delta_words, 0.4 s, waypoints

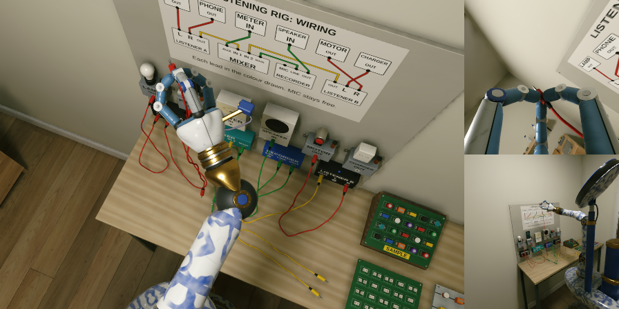R -94 572 390, -44 -37 82, -17 93 33, 8, tips 0 -11 131, 11 5 132, -12 6 132. Base. Camera 1282, 1 93 38, 100 -1 0

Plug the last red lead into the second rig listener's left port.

R right 0 close 8t500501500i483498487m517497487 B500500500
